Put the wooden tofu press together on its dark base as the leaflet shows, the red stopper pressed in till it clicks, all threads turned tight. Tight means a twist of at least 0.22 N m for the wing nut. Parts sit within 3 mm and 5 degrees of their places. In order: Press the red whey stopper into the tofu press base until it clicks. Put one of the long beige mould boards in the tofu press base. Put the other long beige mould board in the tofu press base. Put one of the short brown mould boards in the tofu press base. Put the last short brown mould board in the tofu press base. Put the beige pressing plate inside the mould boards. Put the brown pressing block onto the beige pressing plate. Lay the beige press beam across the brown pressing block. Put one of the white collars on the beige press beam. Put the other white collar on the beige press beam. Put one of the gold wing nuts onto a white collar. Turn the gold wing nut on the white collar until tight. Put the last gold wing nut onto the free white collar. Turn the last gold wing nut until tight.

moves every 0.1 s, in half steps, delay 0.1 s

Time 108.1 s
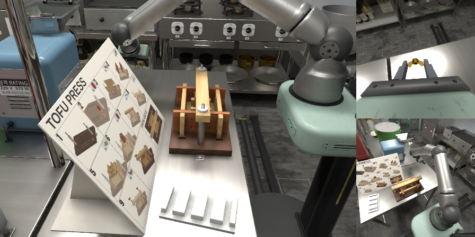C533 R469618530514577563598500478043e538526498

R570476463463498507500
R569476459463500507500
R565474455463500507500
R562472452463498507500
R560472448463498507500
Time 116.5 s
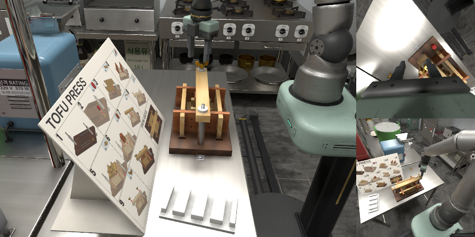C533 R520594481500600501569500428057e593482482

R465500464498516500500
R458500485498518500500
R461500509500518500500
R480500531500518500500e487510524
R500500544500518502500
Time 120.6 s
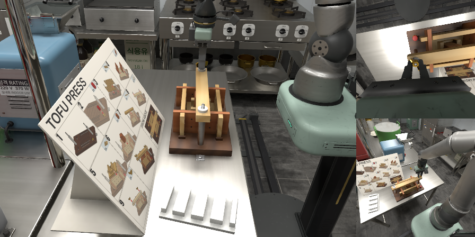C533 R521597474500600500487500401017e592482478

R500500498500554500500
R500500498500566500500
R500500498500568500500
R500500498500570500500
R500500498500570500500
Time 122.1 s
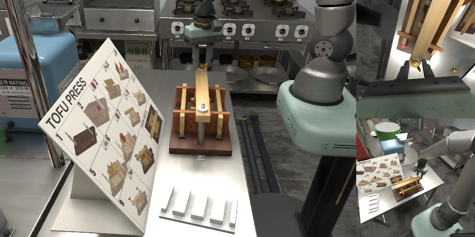C533 R521597473500600500408500461034e591481473

hold
hold
R498472500
R488446502496502499504
R455450508485504494500
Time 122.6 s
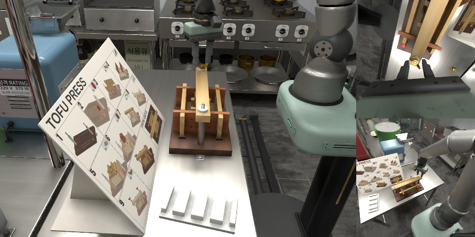C533 R520591473500600499408500462035e594480472

R419470517472506489506e433530577
R400482523466508486500
R402486521466510486503
R411492516470508490500
R423498514475506491503
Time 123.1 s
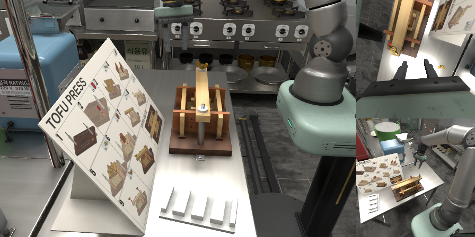C533 R496585479510595471405500469044e573493493

R429506511475506493500
R427518512471508492504
R429538513469508492500
R431558511467508492504e429604560
R437574508464510491500
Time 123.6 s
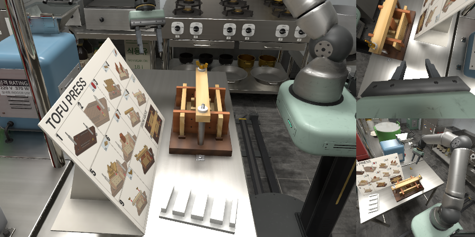C533 R476592482514582445403500475055e553515508

R443584510465510493503
R446584507465508495500
R450576506467508494500
R460560505475508495500
R474540503484506498500
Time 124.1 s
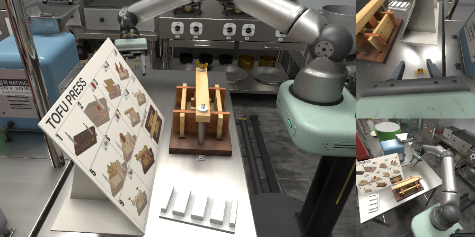C533 R462613485514560421402500483058e538548515

R488520502
hold
R500500500500500500500
R500500500
hold
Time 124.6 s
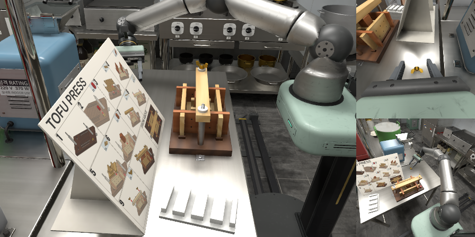C533 R461616485513557419401500484058e537553515

hold
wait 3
R500522502
R498544502
R498552500
R500548500
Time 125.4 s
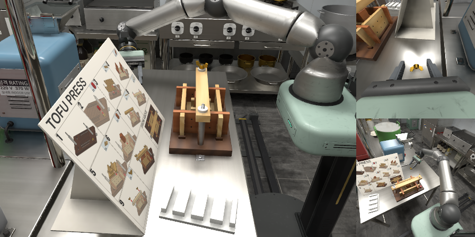C533 R460623485513557419401500484058e536558515

R500538502
R500528500
hold
R500504500
hold
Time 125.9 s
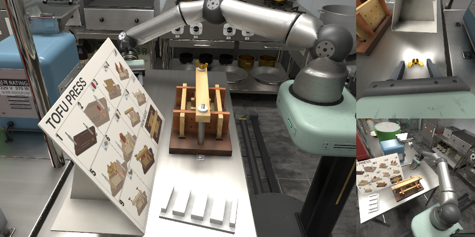C533 R461630485513557419401500484058e535562515

hold
R500500500500500500460
R500500500500500500460
R500500500500500500460
R500500500500500500490
R500500500500500500490
R500500500500500500490
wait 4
R502474498502500500500
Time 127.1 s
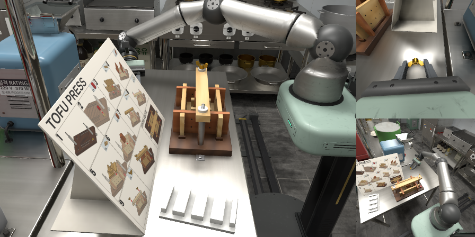C533 R461630485513558419401500484043e535562515

R505448491506500501500
R517436478517500504500e527406505
R530436464527498505500
R537432459533498506500
R537432457535498505500
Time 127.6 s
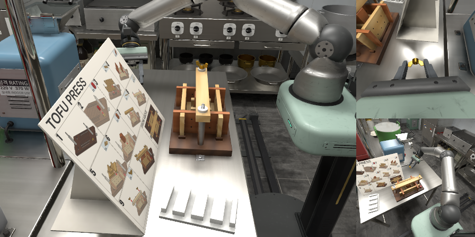C533 R466613478511572431401500483043e542535513

R537434457537496505500
R534434455535496507500
R535434457535498507500
R537434459535498505500
R538442453535498505500
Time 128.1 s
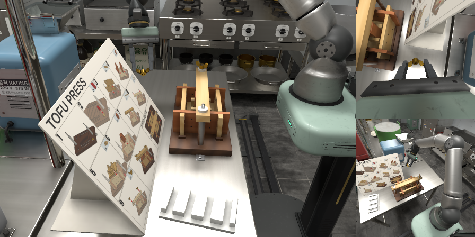C533 R476595466508591460402500481043e554505494

R540454448535498507500e549434427
R545470442535496507500e547444429
R550484437535496507500e543454428
R552494433537498507500
R552498433535498507500
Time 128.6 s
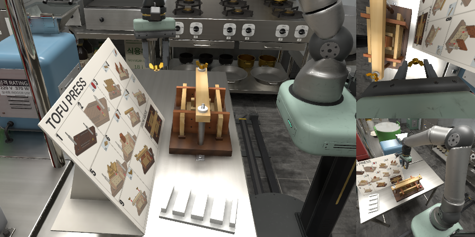C533 R489588449501600494402500478043e567491474

R554500432535498507500
R554502432535498507500
R553502430536498509500
R553504430536498509500
R553504430535498507500
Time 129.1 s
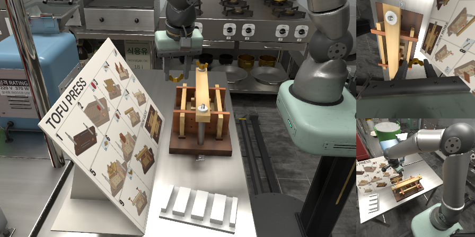C533 R503588430493596527403500476043e573487457

R551504431535498507500
R550504433533498508500
R549504439529498508500
R536504453523498507500e482518458
R524502469517500504500
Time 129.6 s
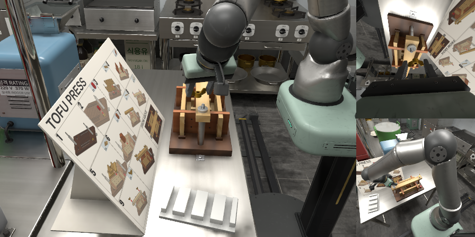C533 R516589413485583553403500474043e570491442

R510502485508500501500
hold
R500500500500500500500
hold
hold
hold
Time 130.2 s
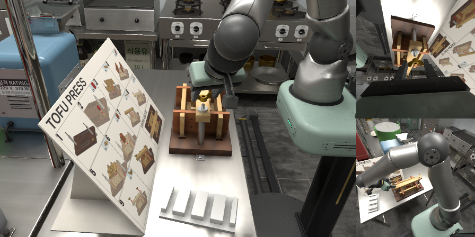C533 R517590411485581557403500474043e569492440

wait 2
R500508502500500502500
R501514504
R500518502
R500518500
R500516500
R500518498
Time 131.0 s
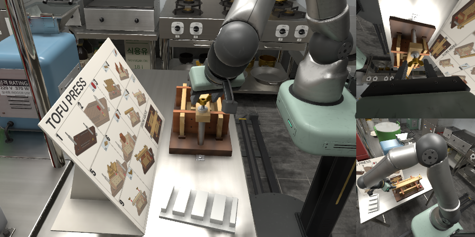C533 R517592411484580557403499474043e567493439

R502518498
hold
hold
R502504502500500498514
hold
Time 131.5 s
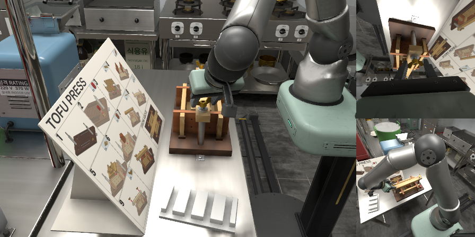C533 R517594411483581557403498474047e567493438

hold
hold
hold
hold
R500498500492500497500
R500498500481500494500
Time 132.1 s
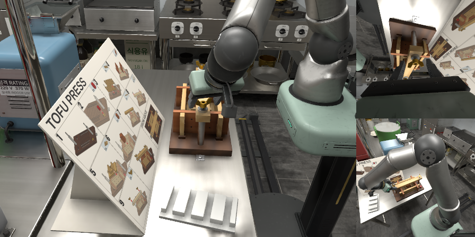C533 R517595411485582555403499474056e567493439

R500498502473500493500
R500498502468500490500
R500496502468500488500
R498496502466500490500
R500498500466500490500
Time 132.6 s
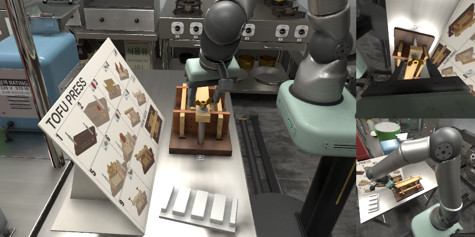C533 R517594412492595529403500474056e573487450

R500498500466500490500
R498500500468500490500
R500500502471500492500
R497500508479500495500
R494500517490500497500
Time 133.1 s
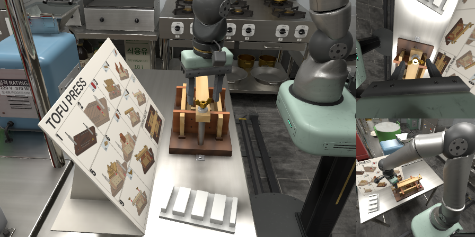C533 R517594413499600502403500474056e577485458

R484500518496500499500
R472500516
R467500506e473512510
R471500494
R497502480500494500500
